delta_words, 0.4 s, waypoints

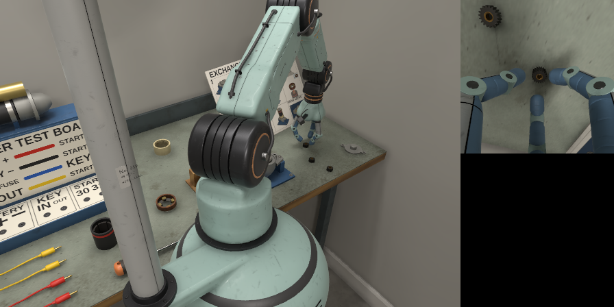R 268 704 1055, 0 100 0, -46 0 89, 31, tips 0 -24 147, 20 12 146, -20 12 146. Base. Camera 744, 0 59 81, 100 1 0

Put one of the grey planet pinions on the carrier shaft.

R left 1 down 22 away 3 tipaway 1 open 1t500500500i501500500m499500500 B500500500
